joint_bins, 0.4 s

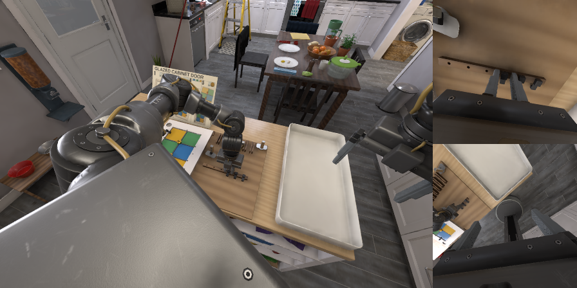R joints 144 -4 -133 106 -30 41 -159, 457 -25 1305, 0 0 -100, 0 -100 0, 110. L joints 67 48 -100 103 -67 -21 -10, 430 331 920, 0 0 -100, 47 -88 0, 24. Torso joints 926. Base. Head 48 50. Camera 102 58 1618, 43 48 -77, 74 -67 0

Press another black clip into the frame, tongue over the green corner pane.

128 128 128 128 128 128 128 255 128 128 128 127 128 128 127 0 128 128 128 128 128 128
